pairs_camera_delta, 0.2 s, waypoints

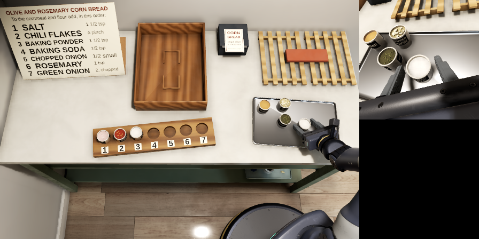R 471 20 1240, -25 -47 85, 95 -29 12, 62. Base. Camera 1202, 0 -37 -93

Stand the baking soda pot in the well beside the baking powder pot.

position x=+0 y=+0 z=+0 rotation rx=-0.5 ry=+0.0 rz=+0.0 grip=-28 | base forward=+0 left=+0 turn_left=+0.0
